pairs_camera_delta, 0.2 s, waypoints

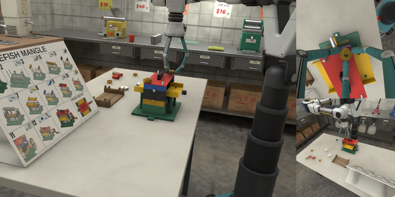R 98 -119 1120, -5 94 34, 43 33 -84, 28, tips 0 -20 199, 17 11 199, -18 10 199. Base. Camera 413, 6 -94 -34

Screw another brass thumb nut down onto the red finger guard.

position x=+0 y=-1 z=+0 rotation rx=+2.0 ry=-32.4 rz=-11.7 grip=+3 thumb thumb_x=+0 thumb_y=-2 thumb_z=+0 index index_x=+1 index_y=+1 index_z=+0 middle middle_x=-1 middle_y=+1 middle_z=+0 | base forward=+0 left=+0 turn_left=+0.0
